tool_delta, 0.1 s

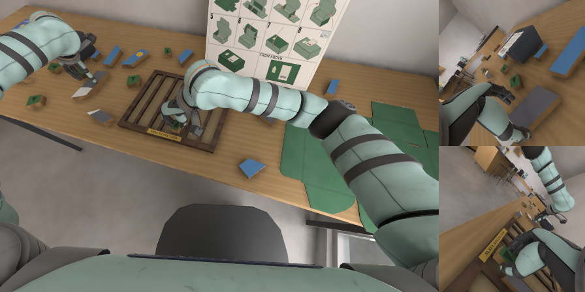R -133 383 245, -7 100 2, -95 -7 29, 17, tips 13 25 104, 20 55 105, 6 55 105. L -511 399 462, 0 100 0, 95 0 -32, 57, tips 13 -5 104, 20 -74 105, 5 -74 105. Base. Camera 1240, -1 91 41, 100 1 0

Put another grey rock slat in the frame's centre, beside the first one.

R500497508499499498485t501515495i499493498m500493497 L500502514500500500491t500493500i500506500m500506500 B500500500
